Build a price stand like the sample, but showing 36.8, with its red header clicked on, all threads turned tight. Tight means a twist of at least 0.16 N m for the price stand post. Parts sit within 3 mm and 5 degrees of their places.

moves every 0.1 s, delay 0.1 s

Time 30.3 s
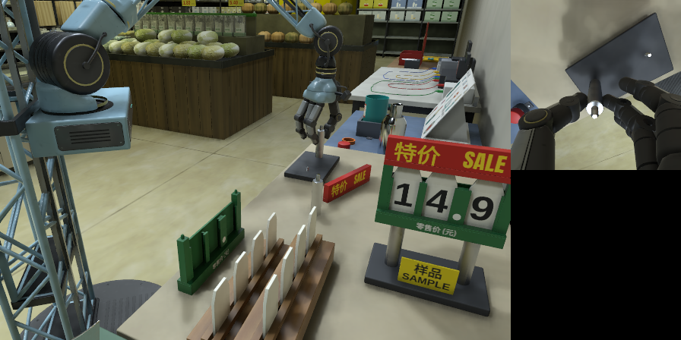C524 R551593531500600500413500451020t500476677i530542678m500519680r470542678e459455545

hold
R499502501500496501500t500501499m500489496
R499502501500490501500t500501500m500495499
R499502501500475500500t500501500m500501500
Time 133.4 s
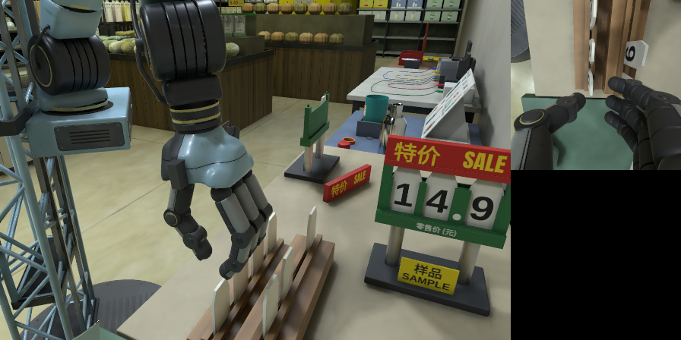C524 R486580358512599495591487461029t500472676i530526678m500525678r470526678e440426430

R500506500
R499513500
R499520500
R499523500
R500523500
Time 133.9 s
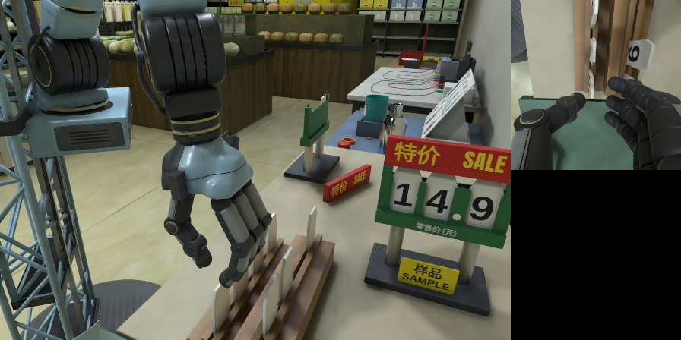C524 R486584357511599495591488461029t500472676i530526678m500525678r470526678e442428428

R500522500
R500517500500500500500
R500512500
R500506500
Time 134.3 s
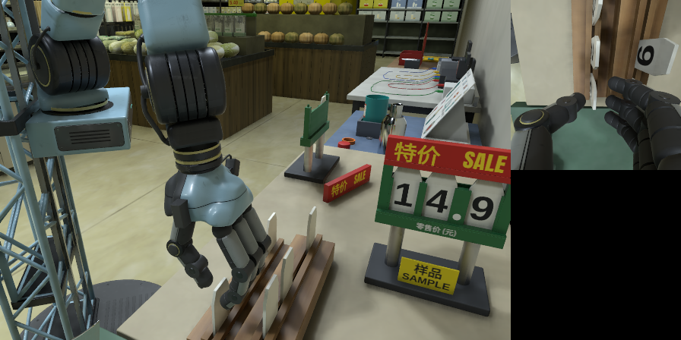C524 R486593357511599495591488461029t500472676i530526678m500525678r470526678e445432423

hold
hold
hold
Rt500512500m500490500
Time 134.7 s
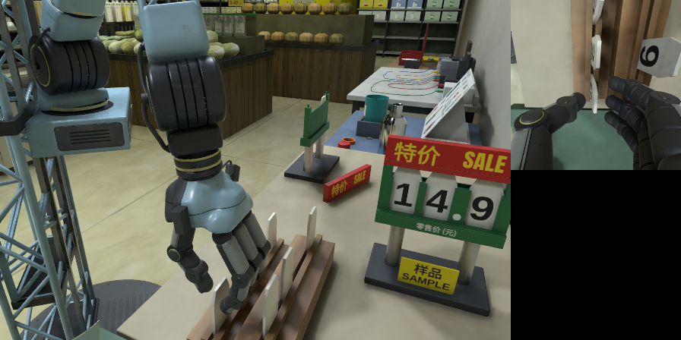C524 R486595357511599495591488461029t500472676i530526678m500525678r470526678e446432422

Rt500517499m500489499
Rm500488498
Rm500488497
hold
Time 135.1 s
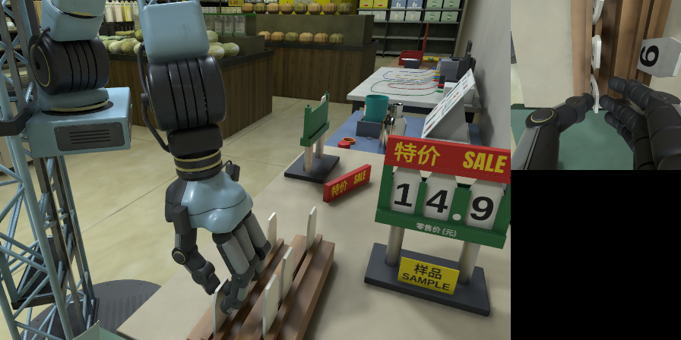C524 R486595357511599495591488461006t500485676i530526678m500515677r470526678e446432422

Rt500504499m500489497
Rt500506498m500487496
Rt500509497m500486495
Rt500511496m500485493
Rt500514494m500484492
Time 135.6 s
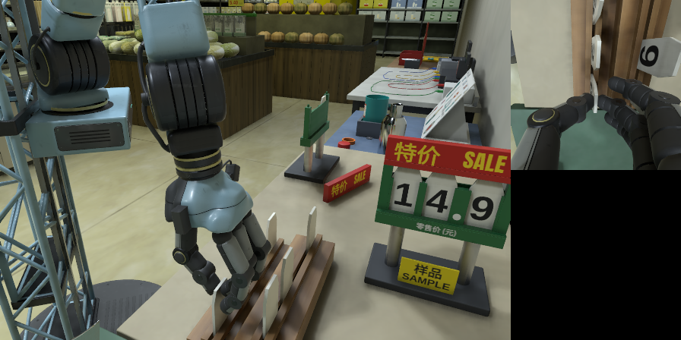C524 R486595357511599495591488461000t500487676i530526678m500510677r470526678e446432422

Rt500515493
hold
R500499500
R500492500
R500483500
R500472501e494488519
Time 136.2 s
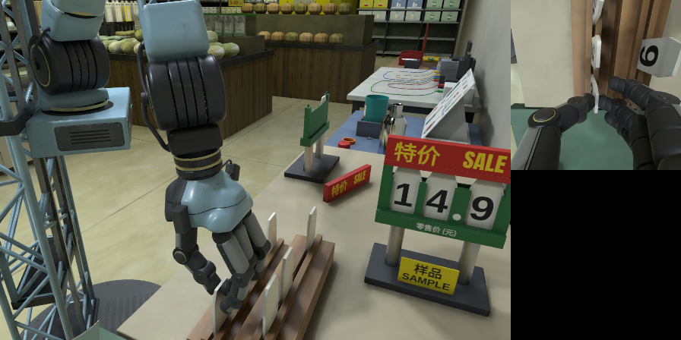C524 R486594357511599495591488461000t500488675i530526678m500511677r470526678e446432422

R500464502e491485524
R502453505e484480529
R503445509
R505440515
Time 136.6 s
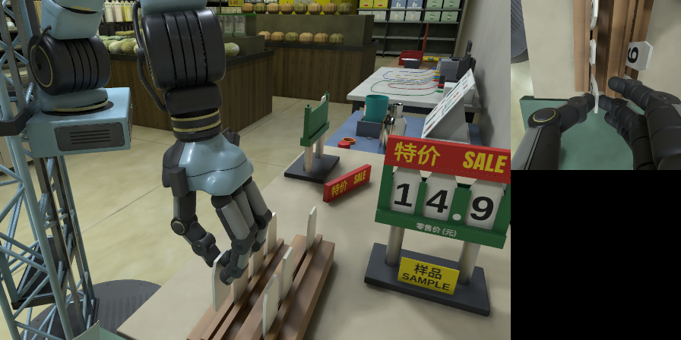C524 R486580358512599495591487461000t500488675i530526678m500511677r470526678e441426431

R507439521
R510440529500501501500
R512444535
R516450542
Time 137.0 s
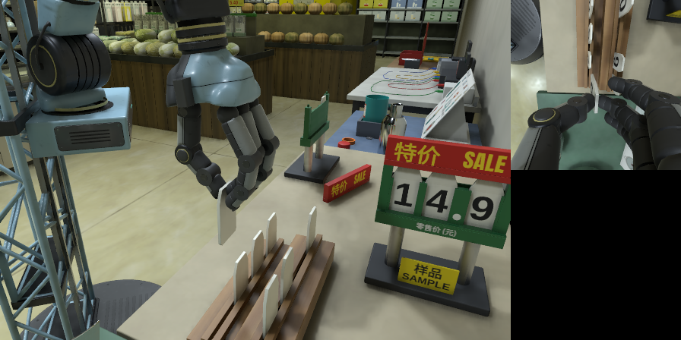C524 R489555366512599495591487461000t500488675i530526678m500511677r470526678e429416447

R517455546
R519461552
R520466556
R521473558
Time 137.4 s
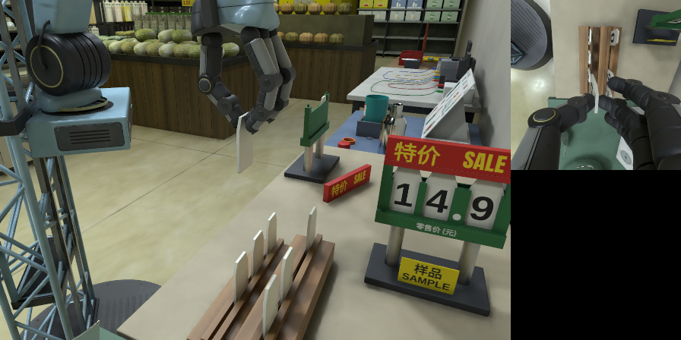C524 R495537382512599495591487460000t500488675i530526678m500511677r470526678e415410460

R522478559
R522482561
R522486563
R523489563500501500500
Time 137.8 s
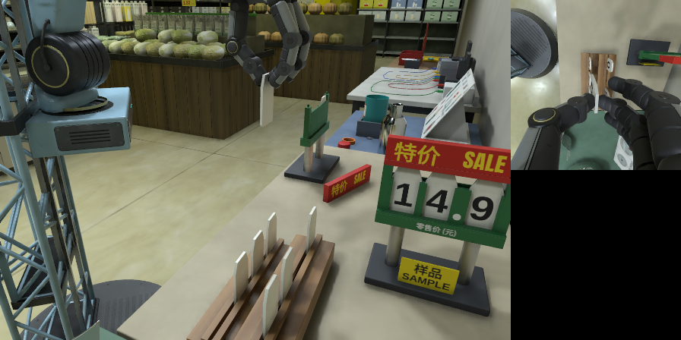C524 R505526409511599495591487460000t500488675i530526678m500511677r470526678e406408466

R523493563
R523496563
R523498563
R524500563
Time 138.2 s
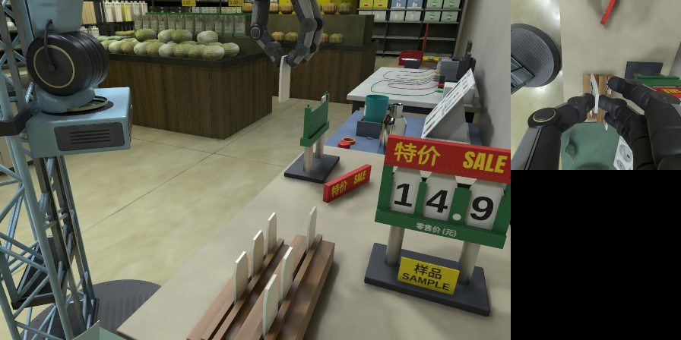C524 R513522432511599494590487459000t500488675i530526678m500511677r470526678e404408470

R524502564
R523505563
R523507563
R523509563501501500500
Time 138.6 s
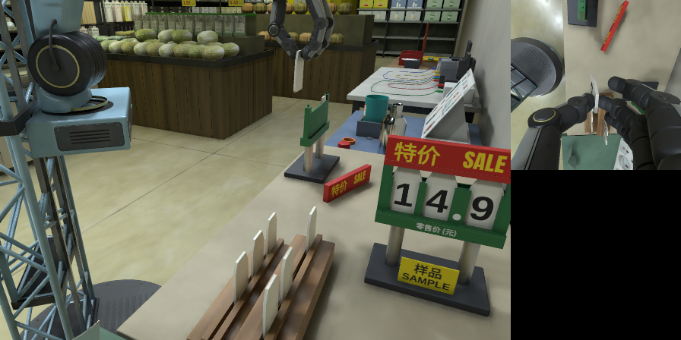C524 R523523459511599494590488459000t500488675i530526678m500511677r470526678e410408473

R523511563
R523513562
R522514562
R522516560
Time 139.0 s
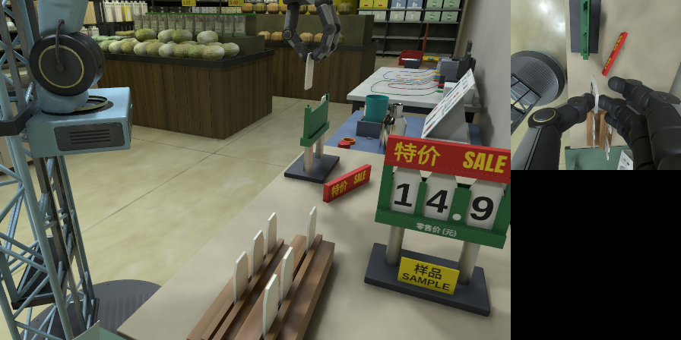C524 R533528488510599494590488458000t500488675i530526678m500511677r470526678e421411478

R521518557
R518519549
R515518540
R510516528
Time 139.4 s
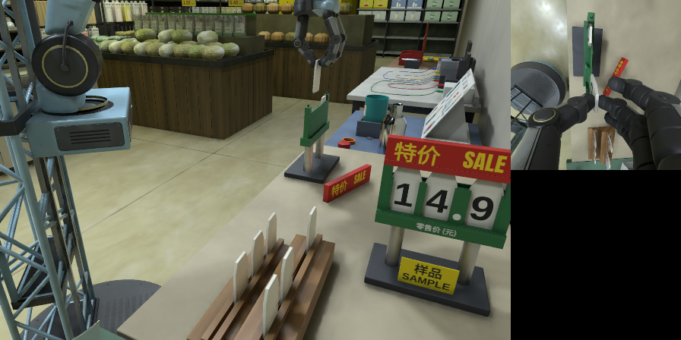C524 R541534509510599494590488458000t500488675i530526678m500511677r470526678e434415486

R507515518
R503510509
R501503503500500499500
hold
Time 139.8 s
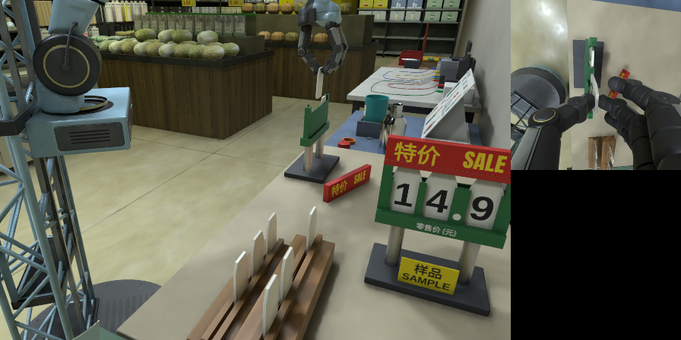C524 R545541520510599495590488458000t500488675i530526678m500511677r470526678e440418490

hold
hold
hold
R500501499
R499504500501501499500
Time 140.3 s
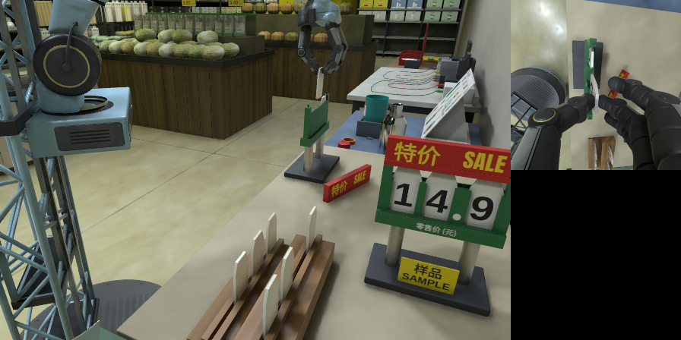C524 R545541520511599495590488458000t500488675i530526678m500511677r470526678e440418490

R499506500
R499505500
R500505500
R501505500
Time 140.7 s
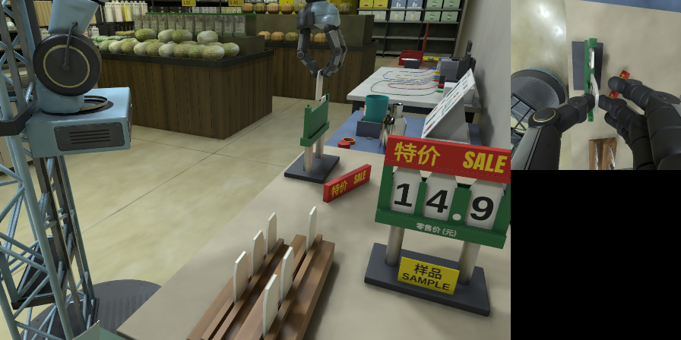C524 R545542520512599495590487457000t500488675i530526678m500511677r470526678e440418490

R500505500
R500505500
R500506500
R500506500
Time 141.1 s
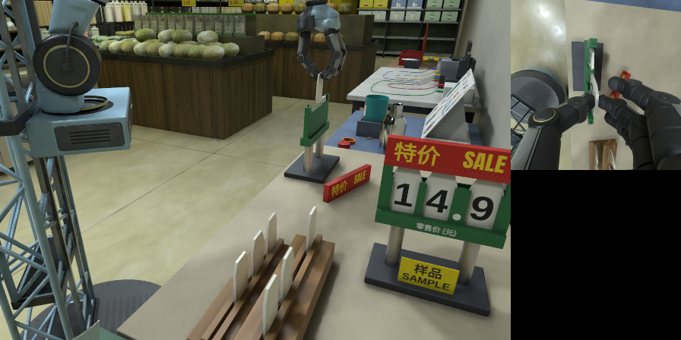C524 R545545520512599495590487457000t500488675i530526678m500511677r470526678e441419491

R500506499
R500505499
R500505500
R500505500
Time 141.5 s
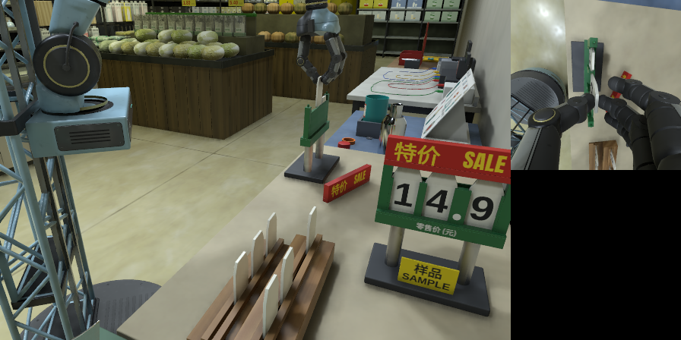C524 R545547520512599495590487457000t500488675i530526678m500511677r470526678e442419491

R500505500
R500505500
R500504500
R500503500
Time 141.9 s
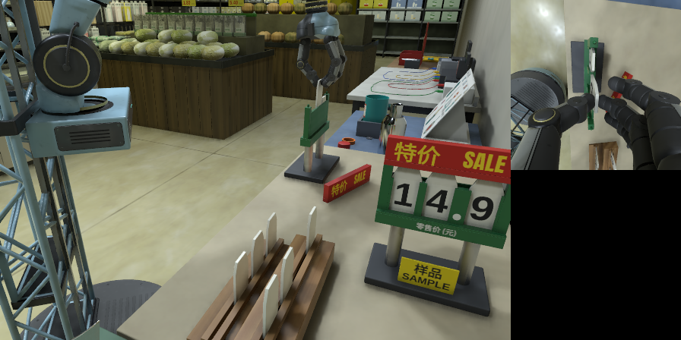C524 R545549520512599495590487457000t500488675i530526678m500511677r470526678e443420491

hold
hold
R500499500
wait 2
R500504500
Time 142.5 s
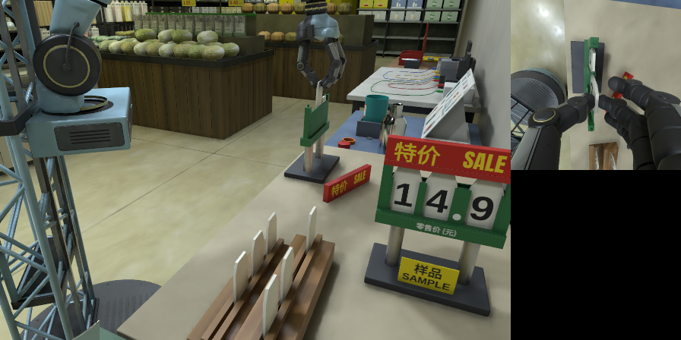C524 R545550520512599495590487457000t500488675i530526678m500511677r470526678e443420492

R500510500
R500516500
R500519500
R500520500
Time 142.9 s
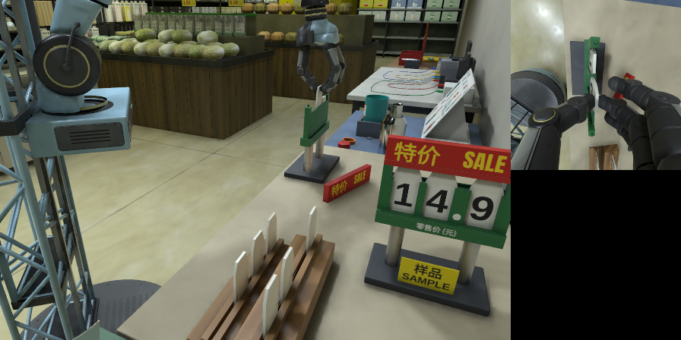C524 R545555520512599495590487457000t500488675i530526678m500511677r470526678e445421492

R500518500
R499515500
R499512500
R500509500
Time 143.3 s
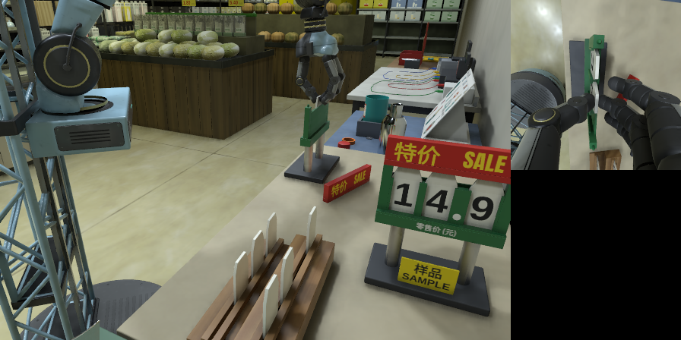C524 R545562520512599495590487457000t500488675i530526678m500511677r470526678e448423494

R501506500
R500503500
hold
hold
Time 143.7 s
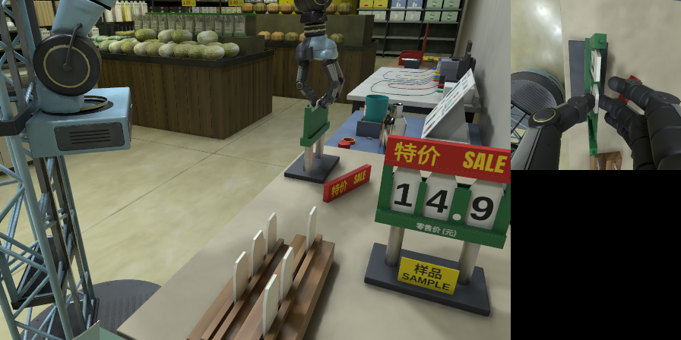C524 R545564520512599495590487457000t500488675i530526678m500511677r470526678e450424494

hold
Rt500501500m500497499
Rt500501500m500499500
Rt500499500i500501500m500499500r500501500
R500500500m500500499
R500497500t500499499i500502500m500500499r500502500
R500493500i500502500m500501500r500502500
R500488500t500496500i500505500m500503500r500505500
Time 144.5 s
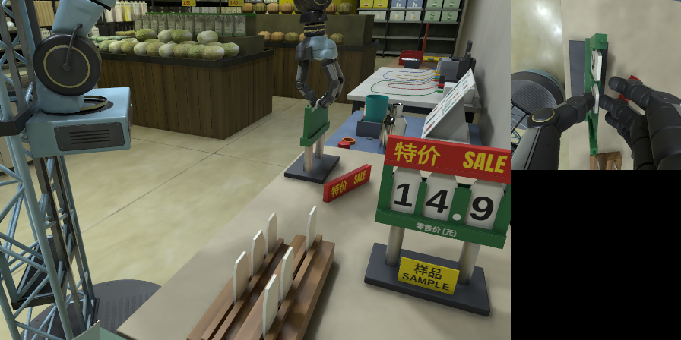C524 R545564520512599495590487457003t500486676i530527678m500513677r470527678e449424494

R500484499t500487500i500507500m500512500r500508500
R499480496t500486500i500505499m500512500r500506500
R497478490t500490500i500502499r500503500
R493481479i500499500r500499500
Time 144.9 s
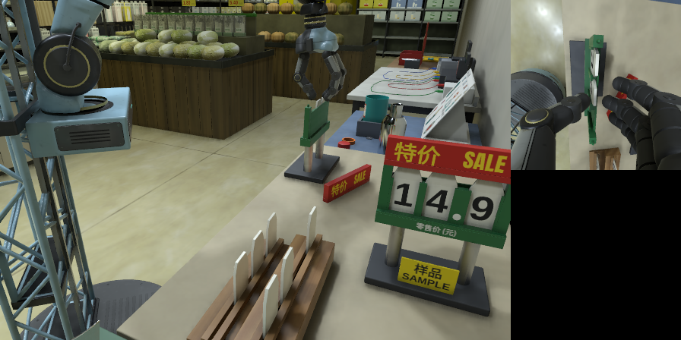C524 R545558520512599495590487457022t500477675i530533678m500522677r470534678e446422493

R489488469i500498500r500498500
R487494460500499500500i500497500r500497500
R485498455i500497500r500497500
R483501449i500497500r500497500
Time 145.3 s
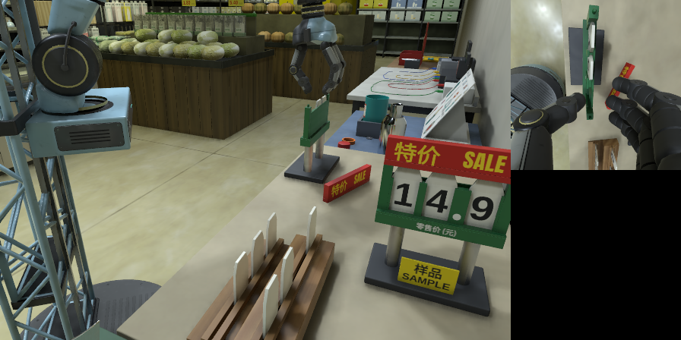C524 R541552508512599495590487458030t500472675i530532678m500526678r470533678e439418487

R481504445500500501500i500497500r500497500
R480507442i500497500r500497500
R480509440i500497500r500497500
R479511439499499501500r500497500
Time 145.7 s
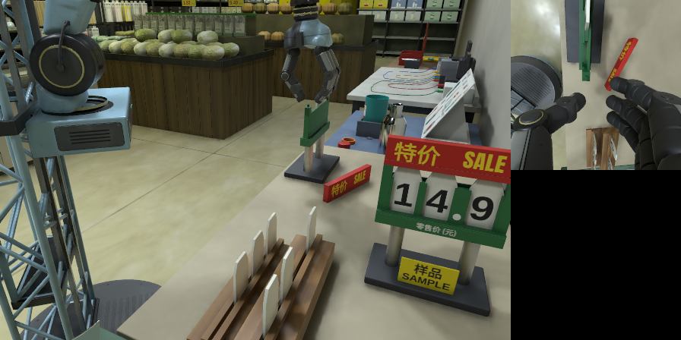C524 R534553486512599496590487458030t500472675i530528678m500526678r470529678e433414480

R479512438i500498500
R479513439r500498500
R480514440500500500500
R480515440
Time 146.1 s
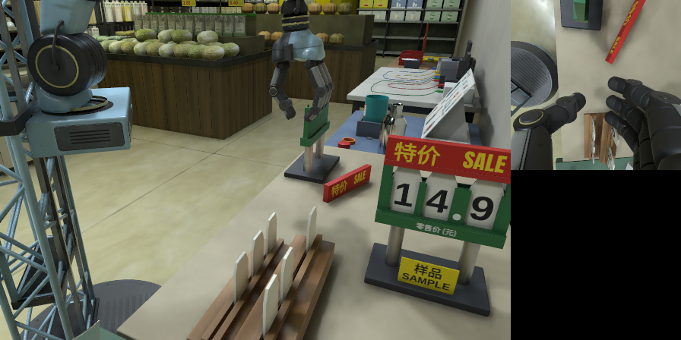C524 R525558461512599495591488459030t500472675i530526678m500526678r470526678e429413473

R480516439
R479518440499499500500
R480519441
R481520443
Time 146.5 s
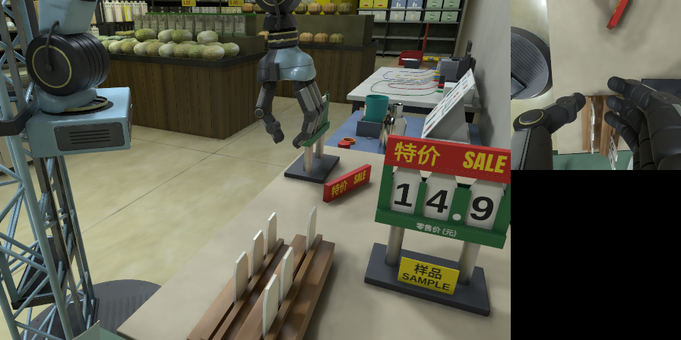C524 R518564439512599496591488460030t500472675i530525678m500526678r470525678e430414465

R482520446e510507472
R484520453e510508473
R487519461500499500500
R491518474
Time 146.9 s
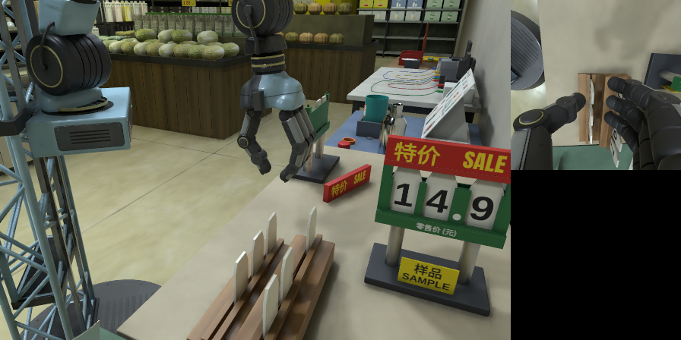C524 R509573414512599496591488460030t500472675i530525678m500526678r470525678e434416454

R495516483
R497510492
hold
R500500501
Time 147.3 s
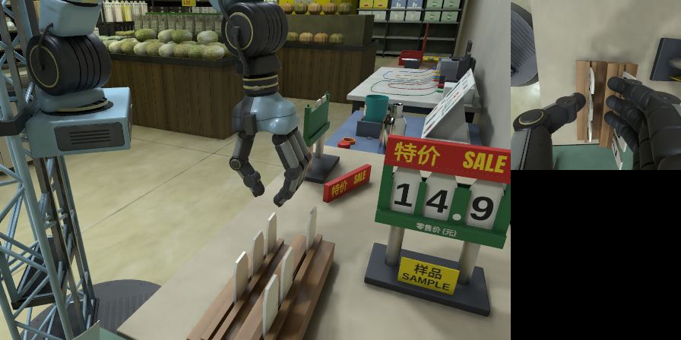C524 R506580405511599496591488461030t500472675i530525678m500526678r470525678e438419448

hold
hold
hold
R501506500
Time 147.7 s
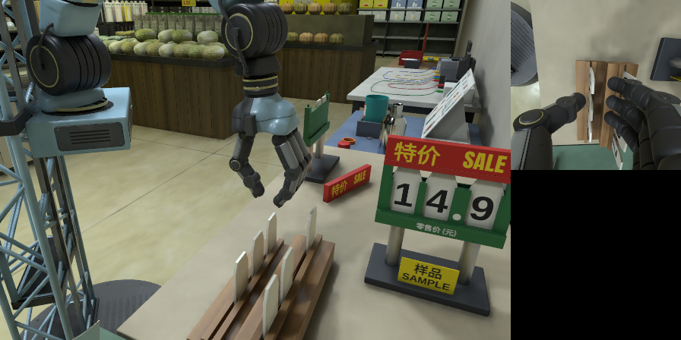C524 R506580406512599496591488461030t500472675i530525678m500526678r470525678e438419448

R502513500
R501521500
R500523501
R500524501
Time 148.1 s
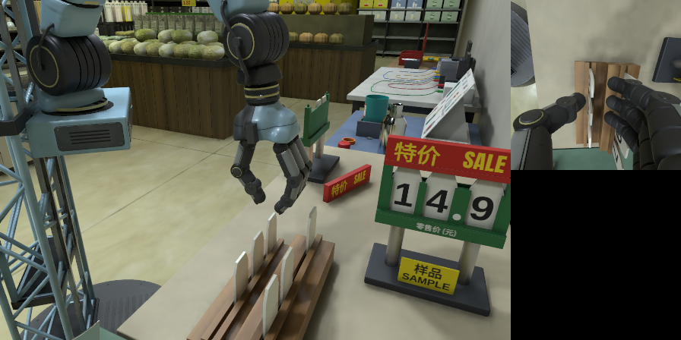C524 R507584406511599496591488461030t500472675i530525678m500526678r470525678e442421446

R501521500
R500517500
R499512500
R499506500
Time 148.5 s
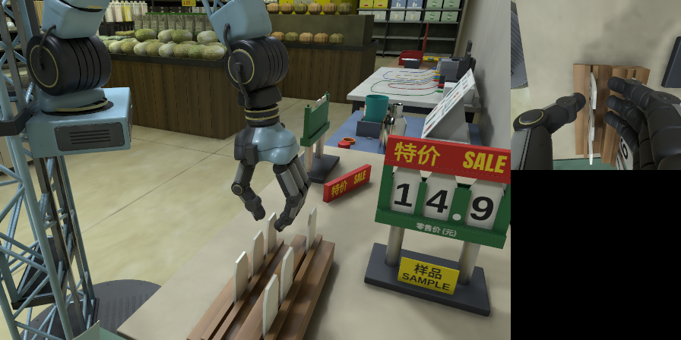C524 R507593406511599496591488461030t500472675i530525678m500526678r470525678e448425442

R500502500
hold
hold
Rt500516500m500490500
hold
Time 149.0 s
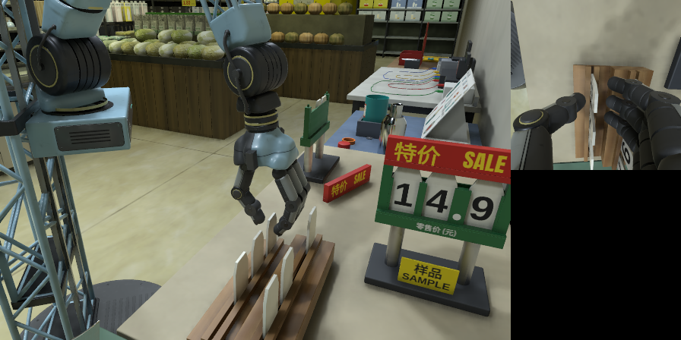C524 R507595406511599496591488461030t500472675i530525678m500526678r470525678e449426441

Rt500514499m500489499
Rm500488498
Rm500490498
Rt500503499m500489497
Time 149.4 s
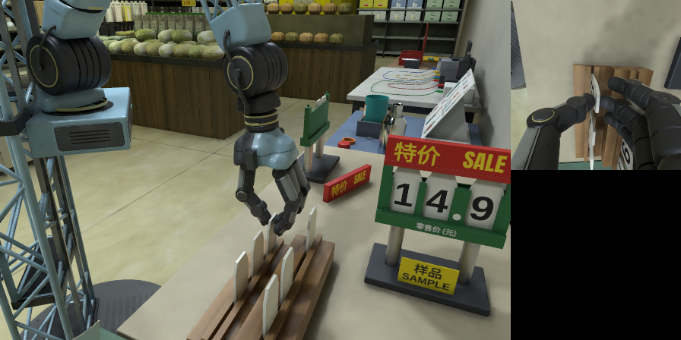C524 R507595406511599496591488461003t500487675i530525678m500513677r470525678e449426441

Rt500505499m500487496
Rt500507498m500486494
Rt500510497m500484493
Rt500512496m500484492
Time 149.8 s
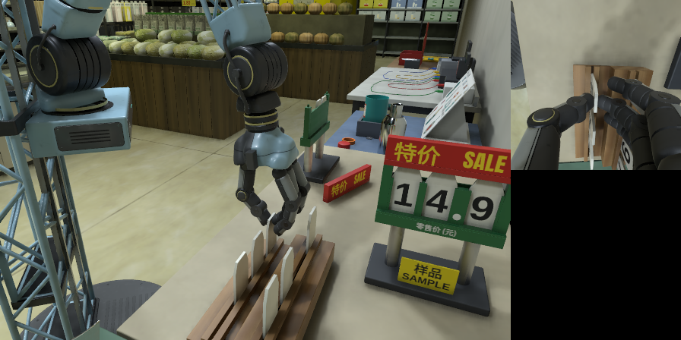C524 R507595406512599496591488461000t500487676i530525678m500510677r470525678e449426441

Rt500514494
hold
R500499500
R500493500
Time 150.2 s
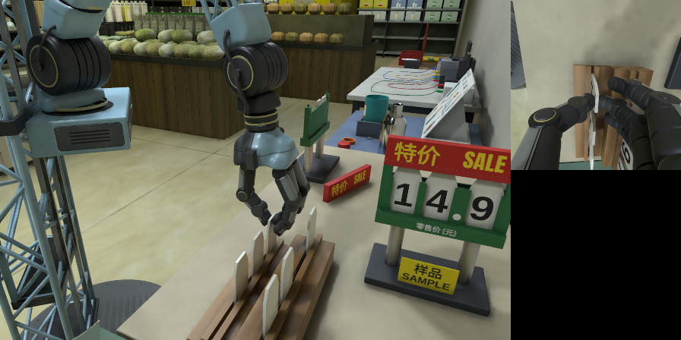C524 R507595406511599496591488461000t500488676i530525678m500511677r470525678e449426441

R501485501
R502477507
R504472515500501501500
R508467527
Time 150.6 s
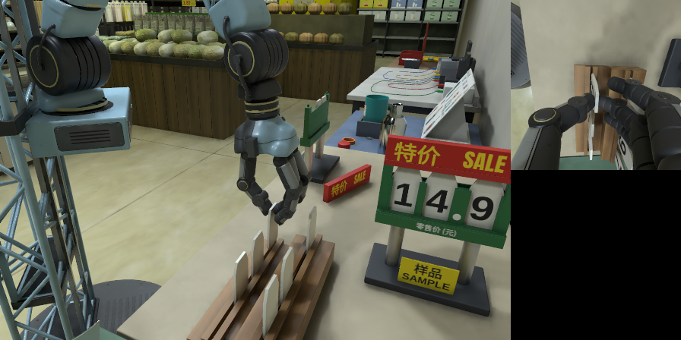C524 R507588407512599496591488461000t500488676i530525678m500511677r470525678e445424444

R512465536
R514463544
R515463548
R516463551500501500500
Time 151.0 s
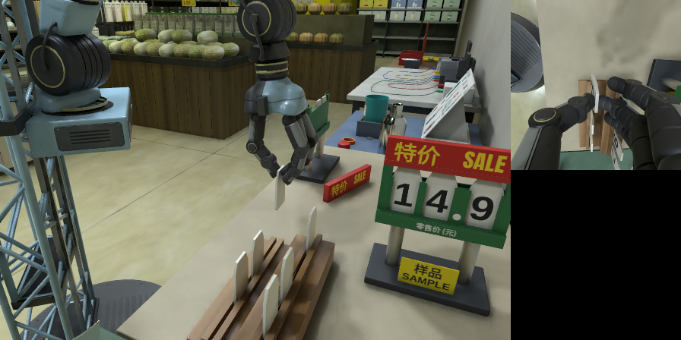C524 R512573423511599495591488460000t500488676i530525678m500511677r470525678e437417457

R516465552
R517466552
R517467553
R517468553500500500500
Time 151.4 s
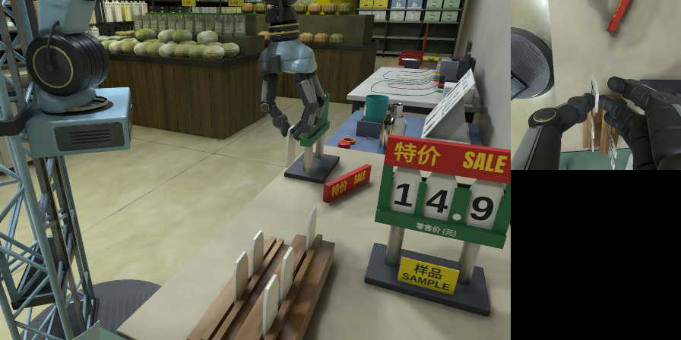C524 R519559444511599495591488459000t500488676i530525678m500511677r470525678e428413468

R517469554
R518470555
R518472556501501500500
R518474556
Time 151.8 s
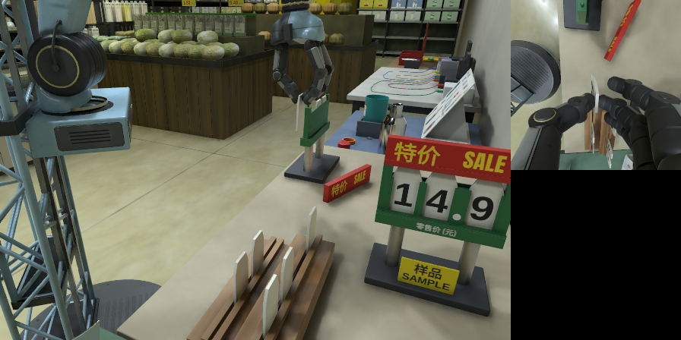C524 R526546467511599495590488459000t500488676i530525678m500511677r470525678e423411474

R518476557
R518480556500500500500
R518485554
R516494548
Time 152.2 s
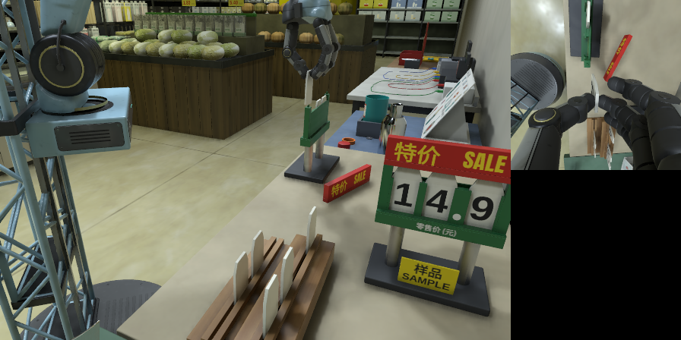C524 R533538488511599495590488458000t500488676i530525678m500511677r470525678e424412479

R513504539
R508512526
R504516514
R502511505
